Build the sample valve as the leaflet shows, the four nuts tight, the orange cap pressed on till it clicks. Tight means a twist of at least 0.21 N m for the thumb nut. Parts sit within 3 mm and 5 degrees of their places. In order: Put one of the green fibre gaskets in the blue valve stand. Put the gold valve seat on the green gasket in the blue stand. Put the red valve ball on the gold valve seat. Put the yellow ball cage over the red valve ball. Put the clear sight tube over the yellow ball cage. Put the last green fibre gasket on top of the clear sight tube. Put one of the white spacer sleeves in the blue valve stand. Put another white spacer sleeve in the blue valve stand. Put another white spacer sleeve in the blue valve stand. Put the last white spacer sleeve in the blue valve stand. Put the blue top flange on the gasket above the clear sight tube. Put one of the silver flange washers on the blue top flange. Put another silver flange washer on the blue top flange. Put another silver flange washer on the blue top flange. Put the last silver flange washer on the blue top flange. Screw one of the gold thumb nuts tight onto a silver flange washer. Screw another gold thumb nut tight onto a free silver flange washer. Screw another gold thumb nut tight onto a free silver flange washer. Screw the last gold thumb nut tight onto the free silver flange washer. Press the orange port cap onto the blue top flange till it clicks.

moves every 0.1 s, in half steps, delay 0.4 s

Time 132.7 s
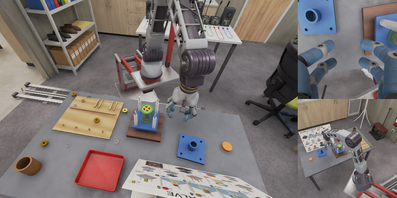C546 R544617333500600501405499530042t519471646i518529647m482529646r482472647e525516416

R531544460
R521528477
R508514488
hold
hold
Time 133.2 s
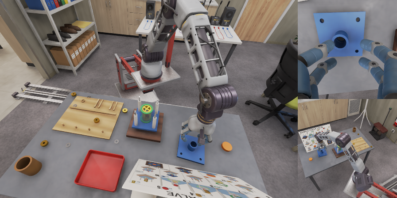C546 R558633317500600500404500529042t519471646i518529647m482529646r482472647e533529398

hold
R504510502
R505520503
R505530503
R504530502500498500500
R502528501
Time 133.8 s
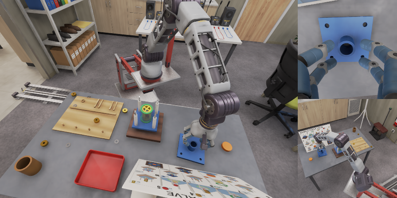C546 R559634316500600500404500529042t519471646i518529647m482529646r482472647e534530396

R500522500
R500518500
R500512500
R500506500
hold
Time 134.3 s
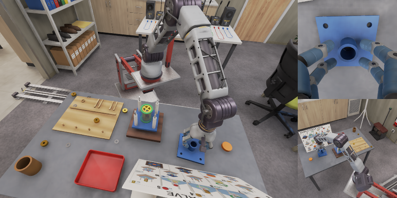C546 R560641316500600500404500528042t519471646i518529647m482529646r482472647e535533394

hold
hold
Rt500503500i500497500m500497500r500504500
Rt500505500i500495500m500496500r500505500
Ri500495500m500496500r500505500
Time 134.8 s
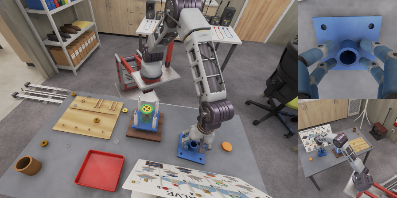C546 R559643316500600500404500528041t519472646i518529647m482529646r482472647e535533393

Rt500505500i500495500m500496500r500505500
Rt500505500i500495500m500496500r500505500
Ri500495500m500496500r500505500
Rt500505500i500495500m500496500r500505500
Rt500504500i500495500m500496500r500505500
Rt500504500i500495500m500496500r500505500
Rt500505500i500499500m500496500r500505500
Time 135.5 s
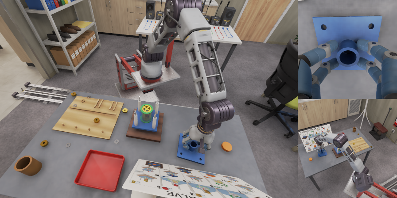C546 R559643316500600500404500528027t519479646i518522647m482523646r482479647e535533393

Rt500499500m500496500r500501500
Rt500501500i500498499m500500501r500502499
Rt500509496i500484494m500487495r500514494
Rt500518492i500474488m500477489r500525488
Rt500518492i500473488m500476488r500526488
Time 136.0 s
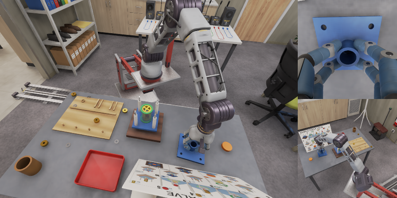C546 R559643316500600500404500528020t519483647i518519647m482518647r482484647e535533393

Rm500478490
R500492500r500523489
R500484500t499515493
R500464500t499516493i500473488m500477489r500525488
R497444501t499519491i500470485m500473487r500528485
R490414506t499521489i500467482m500470484r500531482
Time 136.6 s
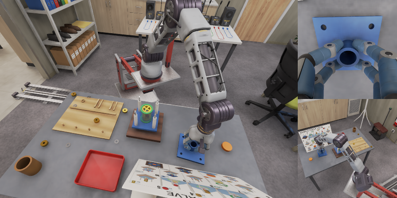C546 R559643316500600500404500528014t519487646i518516646m482515645r482487646e535533393

R482398513t499522488i500466481m500469483r500533481
R469388522500498500500
R458392530
R444398541500496500500
R435408548502496501500
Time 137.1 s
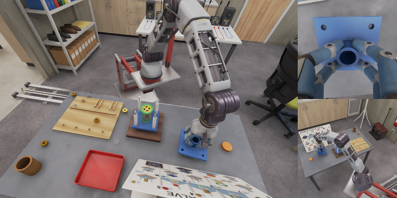C546 R558628318500600500404500528013t519487646i518516646m482515645r482487646e533527400

R426420554502496501500
R419428558502494501500
R412440563500494500500
R409450564500494500500
R408462568502494501500
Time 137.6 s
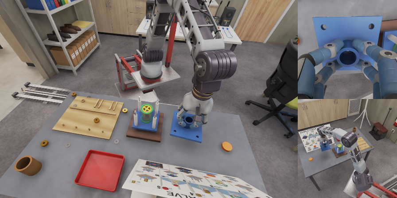C546 R541602329500600500403500525012t519487645i518516646m482515645r482487646e524516416

R408472568502494501500
R413486566
R423500555500496500500
R444516539502496501500
R465524525
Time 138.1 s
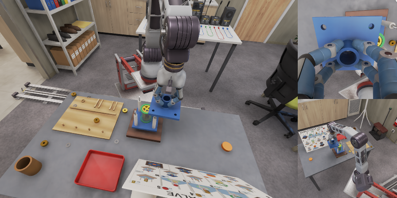C546 R520593344500600500402500520012t519487645i518516646m482514645r482487646e516509434

R485518512
hold
hold
hold
R499498497
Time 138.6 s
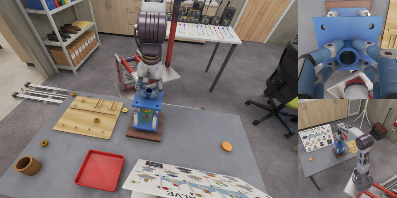C546 R507597353500600500402500518012t520487645i518516646m482514645r482487646e513507441

R499500493
R498502490500498500500
R498504490
R498502490
R498502490
R498502490t498521489i501466481m501470483r501532481
